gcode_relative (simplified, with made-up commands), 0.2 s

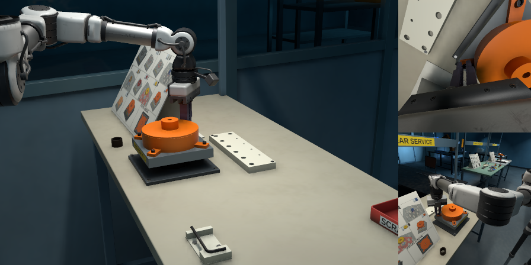R 701 209 84, 0 0 -100, -66 -75 0, 8. Base. Camera 263 -946 490, 36 87 -33, 92 -39 -3

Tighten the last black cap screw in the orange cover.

G91 G1 X-1.0 Y-0.1 Z0.0 A-0.1 B-0.1 C-11.3 S23.4
